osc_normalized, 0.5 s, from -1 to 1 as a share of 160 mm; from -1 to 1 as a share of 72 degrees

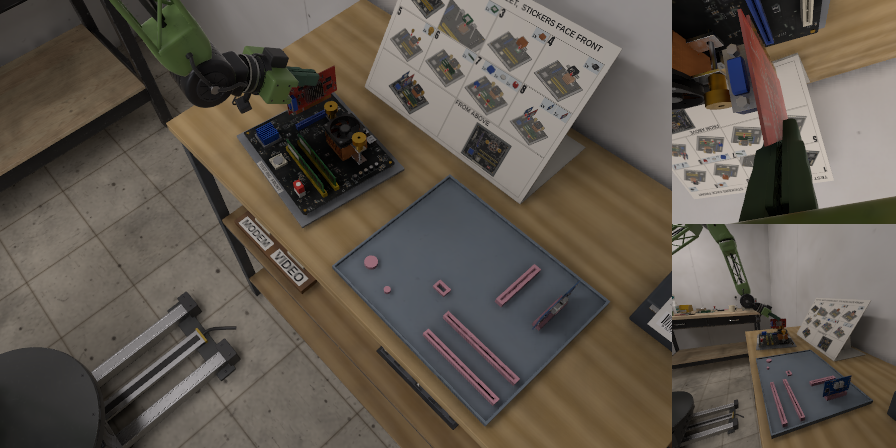R 976 271 127, 80 27 -53, -32 95 0, 2. Base. Camera 880 -512 850, 6 53 -84, 97 -23 -8

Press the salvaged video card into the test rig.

[0.000, -0.003, -0.121, 0.002, -0.002, -0.001, 0.99, 0.000, 0.000, 0.000]
